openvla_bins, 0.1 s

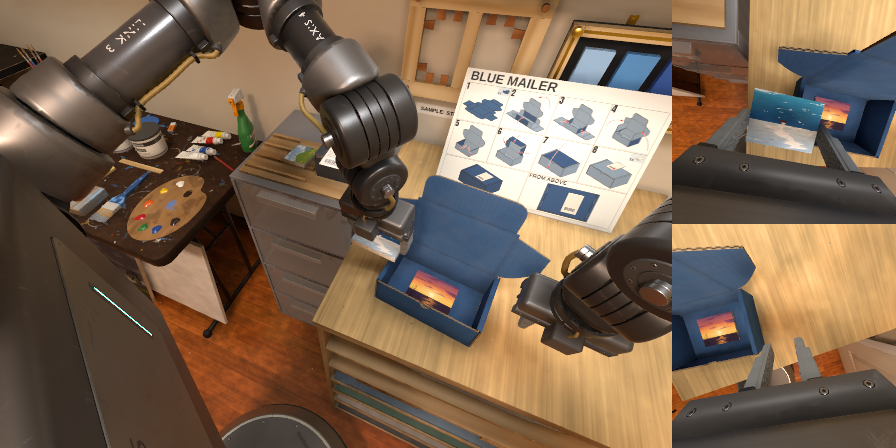R 302 153 468, 18 46 87, 84 39 -37, 30. L 82 23 588, 18 45 87, 84 39 -37, 89. Base. Camera 584, -3 -65 -76

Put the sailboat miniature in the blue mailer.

128 128 128 128 128 128 69 144 136 124 128 128 128 194 128 128 128
